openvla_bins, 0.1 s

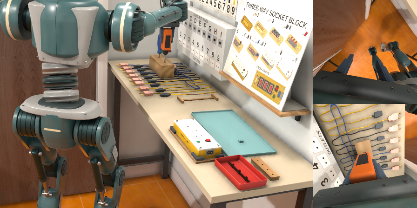R 49 -320 2167, -7 92 38, -95 6 -31, 42. L -459 -302 1961, -6 91 40, 75 30 -58, 66. Base. Camera 732, 6 -92 -39

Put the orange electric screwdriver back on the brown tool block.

128 132 130 128 128 128 68 128 128 128 128 128 128 153 128 128 128
